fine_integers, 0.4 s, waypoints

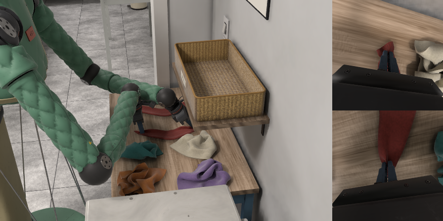R 545 60 796, 17 0 -99, 1 -100 0, 4. L 792 52 798, 60 0 -80, 1 -100 0, 4. Base. Camera 495 -1550 1871, 9 85 -52, 99 -12 -3
54496,6044,79559,-31296,-221,-2698,447,79190,5210,79754,29763,165,10004,399,0,0,0

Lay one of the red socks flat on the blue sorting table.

52657,7005,82078,-31294,-210,-2714,663,77336,6168,82217,29445,151,10963,0,0,-3,0
